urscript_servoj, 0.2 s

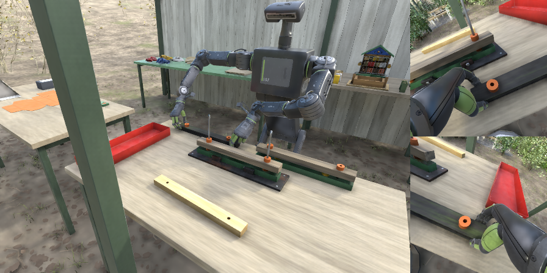R joints 92 97 -131 99 124 -18 -26, 348 -467 804, -2 31 -95, 100 0 -2, 38, tips 14 16 124, 23 69 125, 3 69 125, -10 43 56, -22 42 51. L joints 71 9 -115 114 19 -78 130, 349 -90 803, 0 -31 -95, -100 0 0, 38, tips 17 -18 124, 21 -71 125, 10 -71 125, -10 -43 56, -22 -42 51. Torso joints 427. Base. Camera 1331 424 1399, -72 -52 -45, -59 81 0
servoj([1.6131, 1.6993, -2.2857, 1.7240, 2.1598, -0.3145, -0.4456]) # right
rq_move(154) # right
set_thumb([0.014, 0.016, 0.124]) # right
set_index([0.023, 0.069, 0.125]) # right
set_middle([0.003, 0.069, 0.125]) # right
set_ring([-0.010, 0.043, 0.056]) # right
set_little([-0.022, 0.042, 0.051]) # right
servoj([1.2462, 0.1520, -2.0042, 1.9841, 0.3399, -1.3694, 2.2654]) # left
rq_move(154) # left
set_thumb([0.017, -0.018, 0.124]) # left
set_index([0.021, -0.071, 0.125]) # left
set_middle([0.010, -0.071, 0.125]) # left
set_ring([-0.010, -0.043, 0.056]) # left
set_little([-0.022, -0.042, 0.051]) # left
set_torso([0.427])
set_base([0.000, 0.000, 0.0000])

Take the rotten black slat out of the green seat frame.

servoj([1.5801, 1.6846, -2.2722, 1.7154, 2.2037, -0.2988, -0.4824]) # right
rq_move(192) # right
set_thumb([0.014, 0.033, 0.121]) # right
set_index([0.023, 0.061, 0.123]) # right
set_middle([0.003, 0.062, 0.123]) # right
set_ring([-0.011, 0.042, 0.056]) # right
servoj([1.2406, 0.1510, -2.0091, 1.9753, 0.3318, -1.3646, 2.2679]) # left
rq_move(192) # left
set_thumb([0.018, -0.035, 0.121]) # left
set_index([0.021, -0.063, 0.124]) # left
set_middle([0.008, -0.064, 0.123]) # left
set_ring([-0.011, -0.042, 0.057]) # left
set_little([-0.021, -0.041, 0.052]) # left
set_base([0.000, 0.000, -0.0003])
